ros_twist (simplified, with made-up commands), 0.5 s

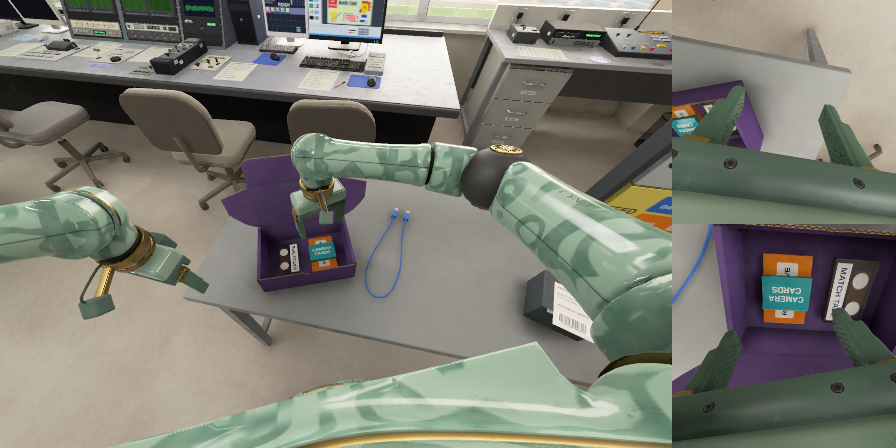R 483 -49 149, 0 -1 -100, -27 96 0, 90. L 375 240 183, 3 -11 -99, 45 89 -8, 74. Base. Head -11 53. Camera 126 -15 626, 59 -12 -80, -20 -98 0

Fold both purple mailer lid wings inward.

right_twist: {linear: {x: -0.005, y: -0.006, z: 0.078}, angular: {x: 0.01, y: 0.01, z: 0.70}}
right_gripper: {position: 0.078}
left_twist: {linear: {x: 0.105, y: -0.023, z: 0.032}, angular: {x: -0.15, y: -0.09, z: -0.67}}
left_gripper: {position: 0.064}
cmd_vel: {linear: {x: 0.000, y: 0.000}, angular: {z: 0.000}}
head: {pan: 0.00, tilt: 0.00}
